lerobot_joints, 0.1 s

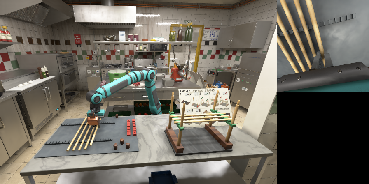R joints 69 15 87 0 78 -49, 324 -697 49, 0 0 -100, 34 94 0, 11. Base. Camera 1146 -753 589, -85 40 -34, 42 91 0
{"j1.pos": 69.3, "j2.pos": 14.8, "j3.pos": 87.0, "j4.pos": -0.1, "j5.pos": 78.2, "j6.pos": -49.5, "grip.pos": 10, "forward.pos": 0.0, "left.pos": 0.0, "turn_left.pos": 0.0}

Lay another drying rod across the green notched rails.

{"j1.pos": 67.2, "j2.pos": 12.5, "j3.pos": 84.5, "j4.pos": -0.1, "j5.pos": 83.0, "j6.pos": -53.9, "grip.pos": 5, "forward.pos": 0.0, "left.pos": 0.0, "turn_left.pos": 0.0}
